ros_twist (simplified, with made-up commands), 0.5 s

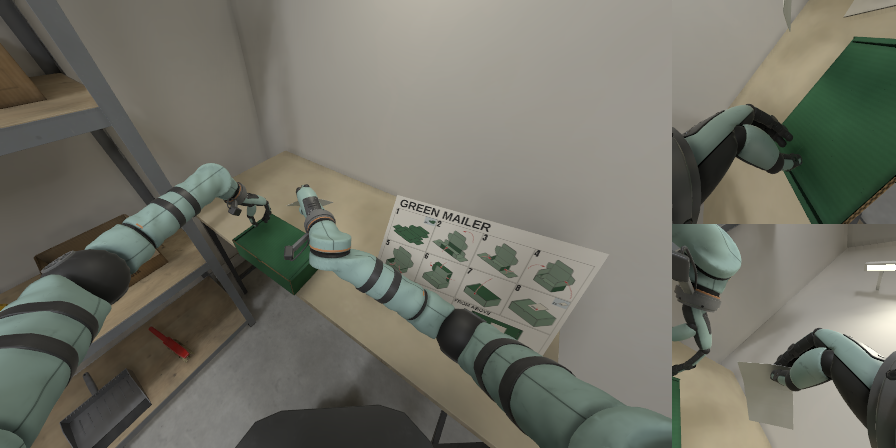R 585 58 250, 76 20 -61, 59 18 79, 0, tips 13 34 104, 18 43 105, 4 43 105. L 648 206 119, -9 8 -99, -72 69 12, 21, tips 13 -23 105, 18 -55 105, 4 -56 105. Base. Head -3 39. Camera 134 -3 612, 71 -4 -71, -5 -100 1

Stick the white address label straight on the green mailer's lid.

right_twist: {linear: {x: -0.027, y: 0.188, z: -0.116}, angular: {x: 0.06, y: -0.16, z: -0.09}}
right_gripper: {position: 0.000}
right_thumb: {thumb_x: 0.002, thumb_y: 0.005, thumb_z: -0.001}
right_index: {index_x: -0.001, index_y: -0.004, index_z: -0.001}
right_middle: {middle_x: 0.000, middle_y: 0.000, middle_z: 0.000}
left_twist: {linear: {x: 0.000, y: 0.001, z: 0.000}, angular: {x: 0.00, y: 0.00, z: 0.00}}
left_gripper: {position: 0.020}
left_thumb: {thumb_x: 0.000, thumb_y: 0.000, thumb_z: 0.000}
left_index: {index_x: 0.000, index_y: 0.000, index_z: 0.000}
left_middle: {middle_x: 0.000, middle_y: 0.000, middle_z: 0.000}
cmd_vel: {linear: {x: 0.000, y: 0.000}, angular: {z: 0.000}}
head: {pan: 0.00, tilt: 0.00}
